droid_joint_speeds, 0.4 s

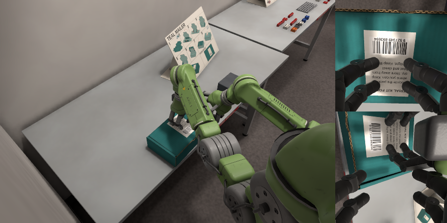R joints -29 -14 82 41 24 -86 26, 590 80 161, 52 27 -81, 72 38 59, 61, tips 18 -40 146, 18 36 146, -18 40 147, -18 -40 146. L joints -3 20 47 39 49 -134 -10, 613 170 102, 0 0 -100, -47 88 0, 32, tips 18 24 146, 18 -24 146, -18 -23 146, -18 24 146. Torso joints 771. Base. Camera 0 452 893, 64 -23 -73, -36 -93 -2

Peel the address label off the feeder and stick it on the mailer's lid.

[0.07, 0.18, 0.01, -0.23, 0.06, -0.06, -0.04, 0.48, 0.000, 0.000, 0.000, 0.000, 0.000, 0.000, 0.000, 0.000, 0.000, 0.000, 0.000, 0.000, 0.00, -0.01, -0.07, 0.08, -0.01, 0.02, -0.01, 0.74, 0.000, 0.000, 0.000, 0.000, 0.000, 0.000, 0.000, 0.000, 0.000, 0.000, 0.000, 0.000, 0.009, 0.000, 0.000, 0.000]
